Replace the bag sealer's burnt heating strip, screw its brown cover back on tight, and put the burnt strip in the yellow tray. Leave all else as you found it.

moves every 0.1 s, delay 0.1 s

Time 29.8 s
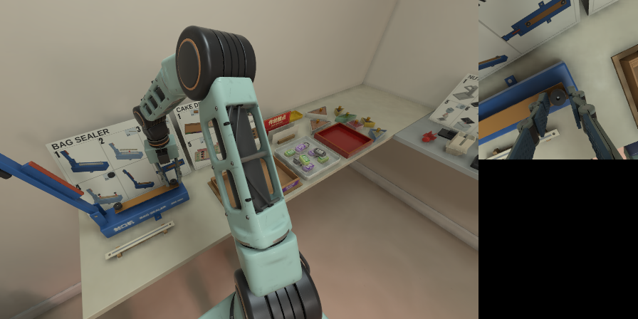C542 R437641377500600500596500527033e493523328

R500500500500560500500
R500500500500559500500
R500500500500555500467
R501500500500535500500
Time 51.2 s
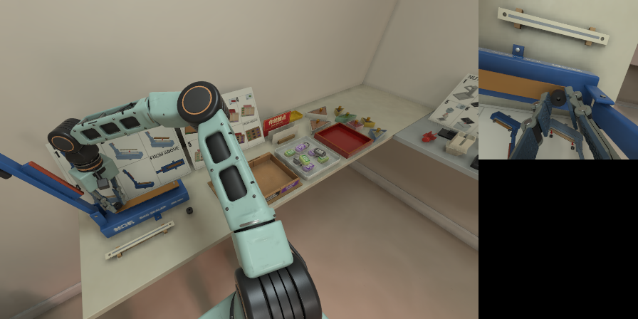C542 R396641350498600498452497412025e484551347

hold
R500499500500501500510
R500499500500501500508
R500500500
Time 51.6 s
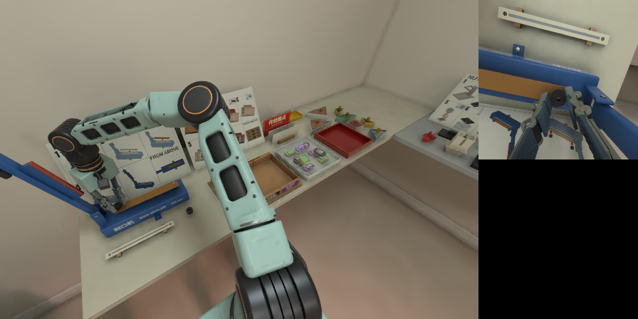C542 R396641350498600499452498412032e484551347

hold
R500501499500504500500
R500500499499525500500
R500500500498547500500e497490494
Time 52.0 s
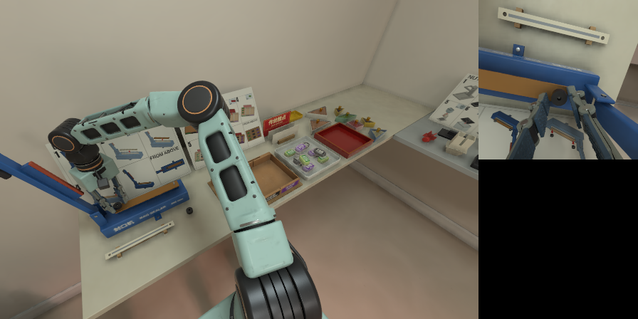C542 R396641350497600499450497414033e484551347

R500500500498557499500
R500500500498560499500
R500500500499559499500e495488489
R500500500499560499500
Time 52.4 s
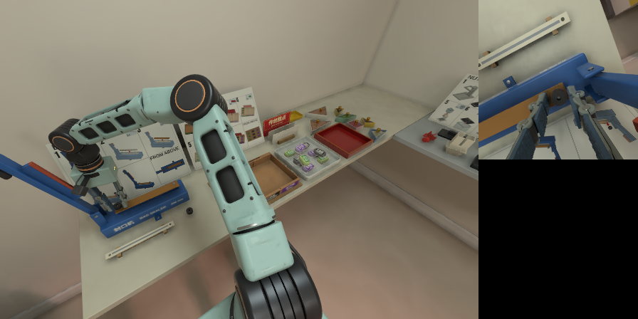C542 R396642350497600498403497474033e482546343

R500500500498559499500
R500499500498560499500
R500499501498560500500
R499500500498561500500e494489487
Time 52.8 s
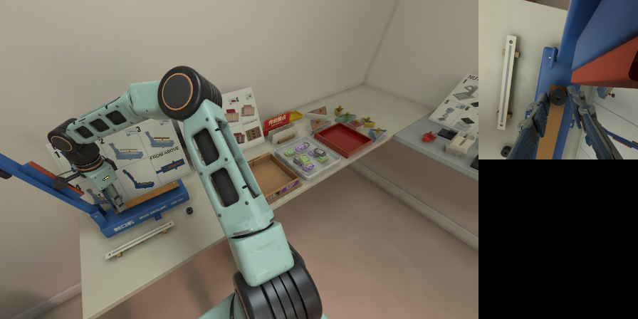C542 R396641350498600498419499559033e479540338

R500500500498559499500
R500500500498559499500
R500500500498559499500
R500500500498559499500e492492487
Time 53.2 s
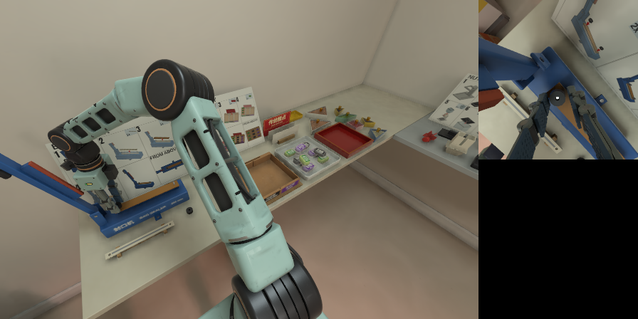C542 R396641350497600498497502600033e476535331

R500500500498560499500
R500500500498560499500
R500500500499560499500
R500500500499561499500e492495486
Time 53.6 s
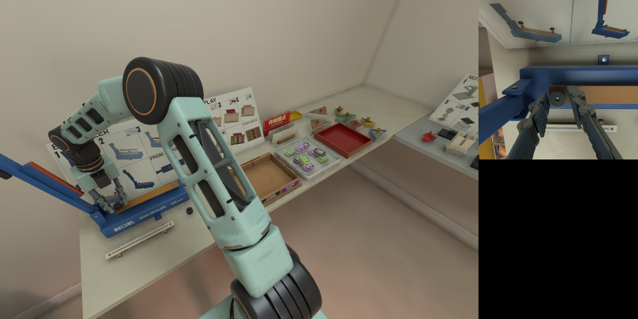C542 R396642350497600498575503566033e472532325

R500499500498559499500
R500500501498556500467
R500500500499535500500
R500500499500513500500
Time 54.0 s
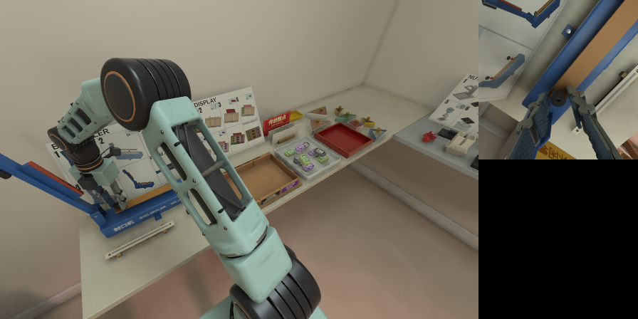C542 R396641350497600498599503484031e469530319

hold
hold
R500499500500499500500
R500499500500495500500
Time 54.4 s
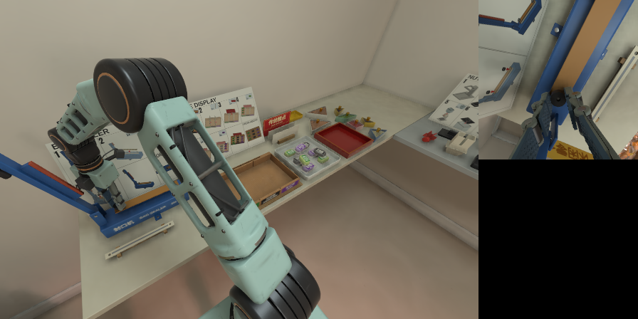C542 R396641350497600498596502473024e468529318

R500499500501475500500
R500499500502453501500
R500499500502442501500
R500499500501441501500e511505517
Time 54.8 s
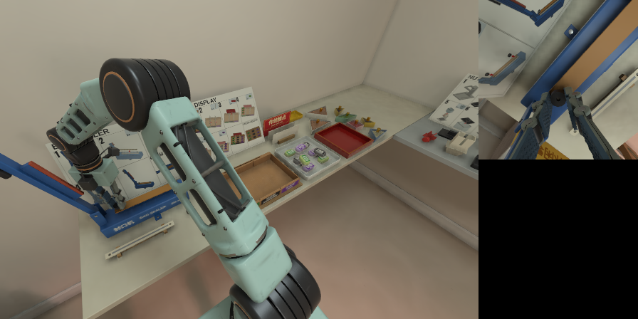C542 R396641350498600499600502509024e469530320

R500499500501440501500
R501499500501440502500
R501499500502440502500
R501499500502440501500
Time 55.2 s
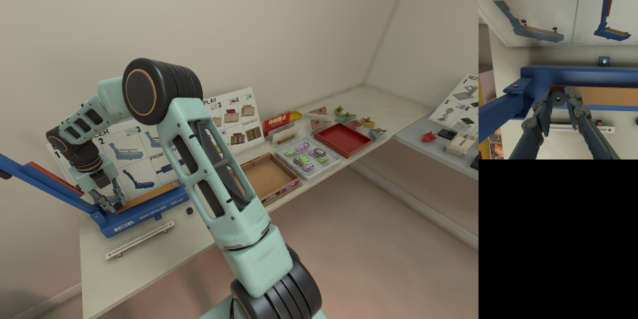C542 R396642350498600499546502589023e474534328

R501499500501440501500e510511518
R501499501501439501500
R501499501502440501500
R501499501503440501500
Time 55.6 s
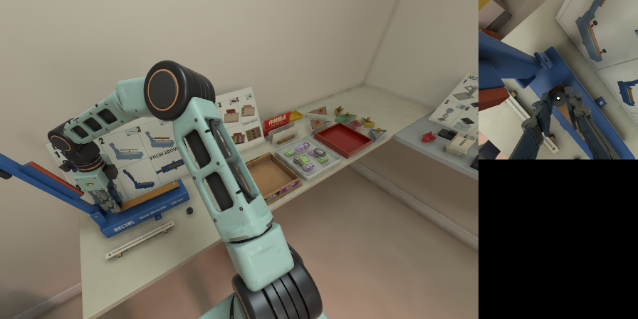C542 R396641350497600497459501591023e478538335

R501499501503440501500e508512514
R501499501503440501500
R501499501502441502500
R501499501502441502500
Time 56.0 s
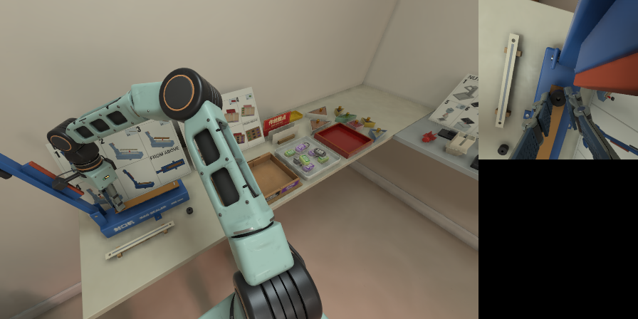C542 R396641349498600498406499535023e480543340

R501499501503441502500
R501499501503440502500e508513512
R501499501502440502500
R500499501501444502500
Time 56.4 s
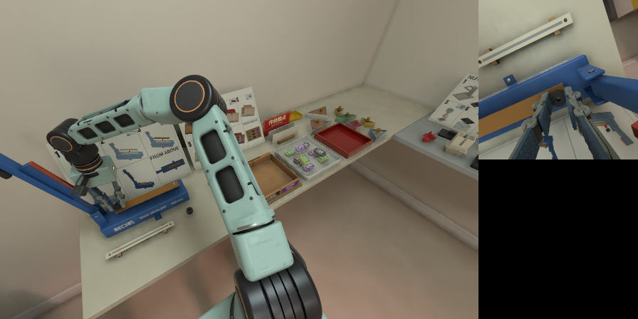C542 R396641350498600499420498441023e483550346

R500499501501464501500
hold
hold
hold
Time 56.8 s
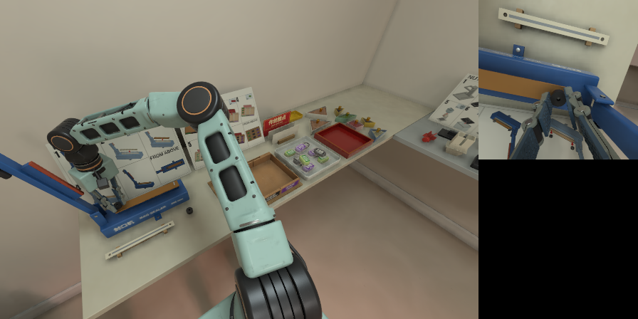C542 R396641350498600498452497412023e483552347

R500499501500500501510
hold
R500500500
hold
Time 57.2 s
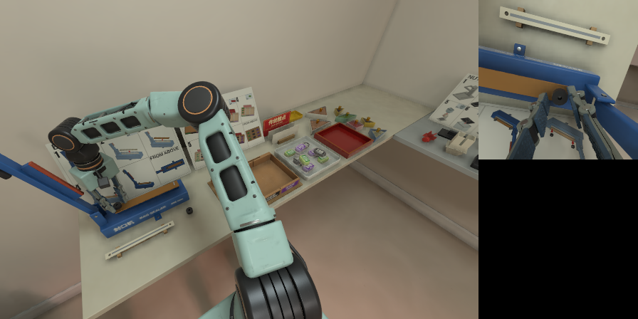C542 R396641350497600498452497412034e483552347

R500501499500514500500
R500500500499538500500e498492495
R500500499499554499500
R500500499498559499500
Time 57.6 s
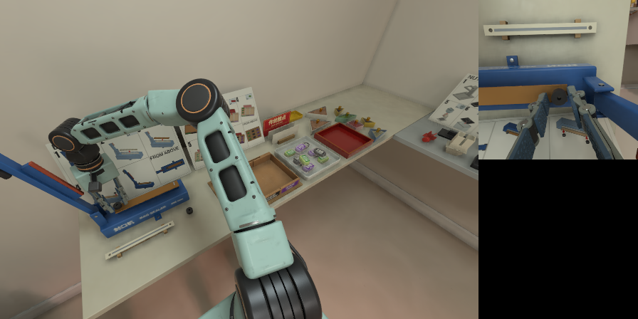C542 R396641350497600498417497444033e483548345

R500500500498560499500
R500500501498561499500e495489490
R500500500498560499500
R500500500498559500500
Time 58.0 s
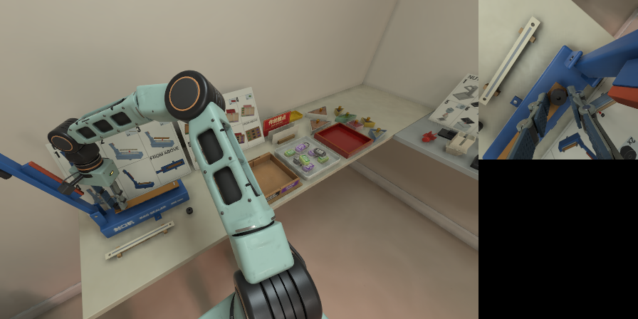C542 R396641350498600498402498520033e481544341

R500499500499558499500
R500499500498560499500
R499500500498559499500e493490487
R500500500498560499500
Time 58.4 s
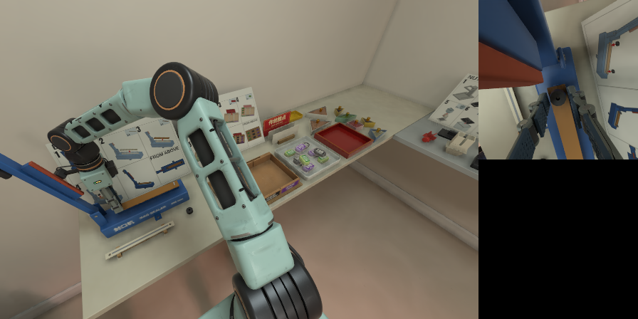C542 R396641350497600498454500589033e478538335

R500500500499559499500
R500499500499560499500e493491486
R500500500498559500500
R500501501498560500500
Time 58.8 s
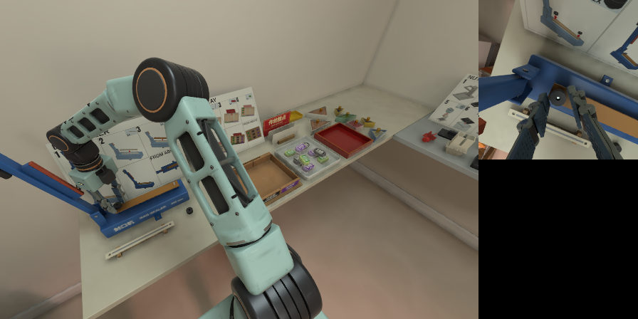C542 R396641350497600499540502592034e475534329

R500500500498560499500
R500499499498560499500
R500500500498559499500
R500500500498559499500e492496488
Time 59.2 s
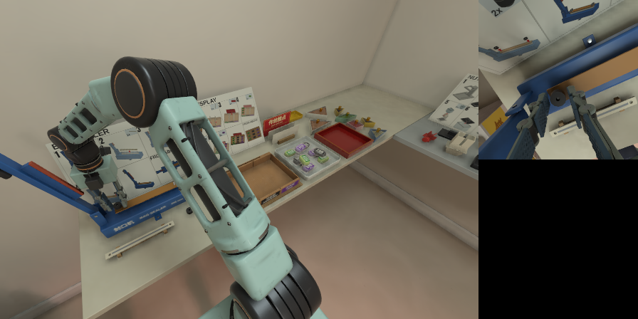C542 R396641350497600498597503526033e471531323

R500500500499546499467
R500500500500522500500
hold
hold
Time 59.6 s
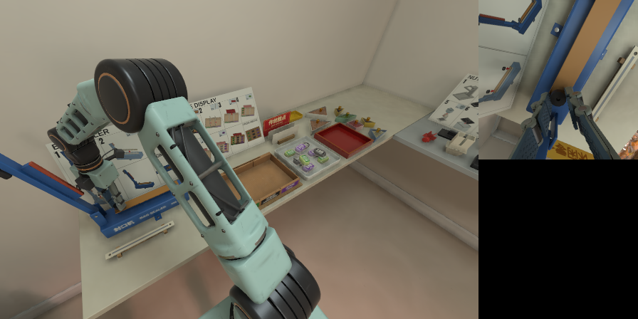C542 R396641350497600498596502472025e468530318

hold
hold
R500500501500486500500
R500500500501463500500
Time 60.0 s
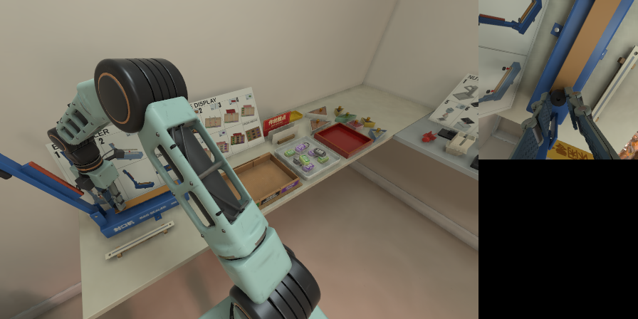C542 R396641350498600498598502481025e468530319

R500500500502447501500
R500500500502441501500
R500500500502441501500e511507517
R500500500501441501500
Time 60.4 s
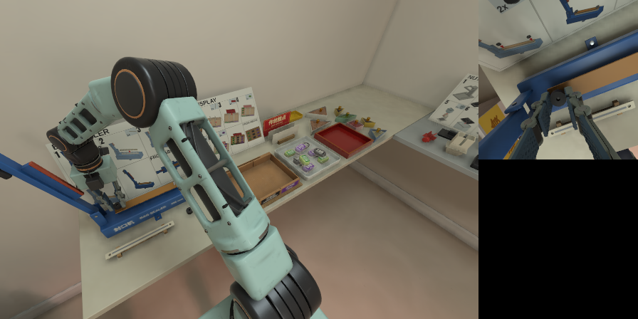C542 R396641350498600499586503551025e471531323

R501500500501440501500
R501500500502440501500
R501500500502441501500
R501500500502441500500
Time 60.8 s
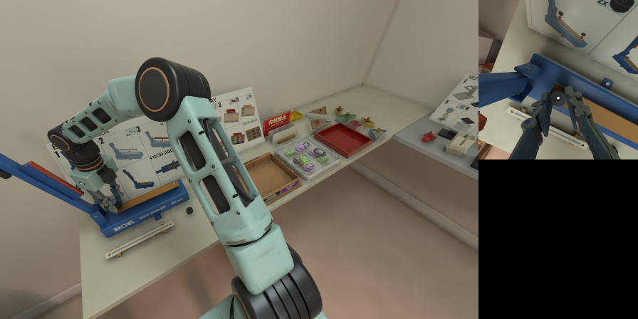C542 R396641350497600498514502599025e475534330

R501500500503439500500e508511516
R501500501503440501500
R501500501502441501500
R501500501502441501500
